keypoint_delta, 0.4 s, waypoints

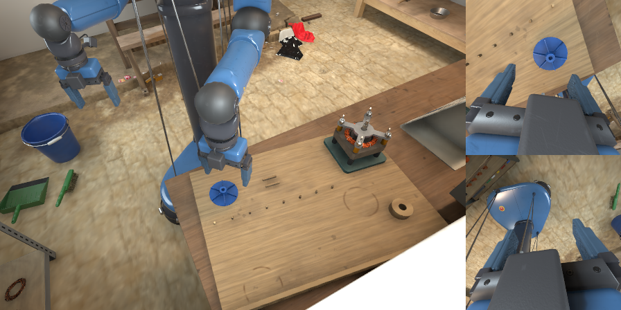R -415 477 586, 0 100 0, -100 0 -3, 94. L -47 536 363, 1 100 0, -92 1 39, 90. Base. Camera 635, -5 79 62, 100 6 0

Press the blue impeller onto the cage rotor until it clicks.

R500500500500500501500499501 L485504496498499500498501500 B500500500
